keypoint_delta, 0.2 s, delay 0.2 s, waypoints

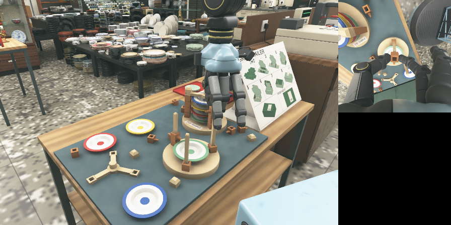R 127 287 582, 0 100 -4, 21 -4 -98, 16, tips 0 -21 175, 30 99 174, 0 18 177, -30 94 177. Camera 480, 0 47 88, 100 0 0

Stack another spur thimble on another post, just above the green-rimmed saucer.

R505505501506499483500500512t500513495i500496502m500478491r500501500
